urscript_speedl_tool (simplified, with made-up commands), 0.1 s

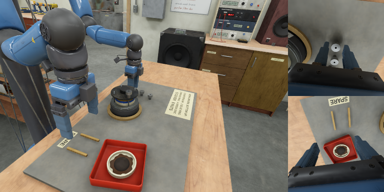R -148 282 320, 0 100 0, 34 0 94, 94. L -30 386 717, 0 100 0, 43 0 90, 37. Base. Camera 1287, 4 52 85, 100 -7 0

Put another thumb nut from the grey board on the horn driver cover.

right: speedl(in_tool([0.000, 0.000, 0.000, 0.00, 0.00, 0.00]), a=5)
right: rq_move(0)
left: speedl(in_tool([0.003, 0.006, 0.019, 0.00, 0.00, 0.00]), a=5)
left: rq_move(153)
set_base([0.000, 0.000, 0.00])
